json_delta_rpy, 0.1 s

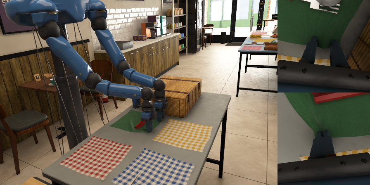R 586 -65 813, 0 0 -100, 0 100 0, 3. L 590 90 813, 0 0 -100, 0 100 0, 33. Base. Camera 1115 -1030 1451, -49 80 -34, 87 49 -7

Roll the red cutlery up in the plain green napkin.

{"right": {"position": {"x": -0.1, "y": 1.3, "z": 0.0}, "grip": 0.00}, "left": {"position": {"x": -0.5, "y": -1.3, "z": 0.0}, "grip": 0.26}}
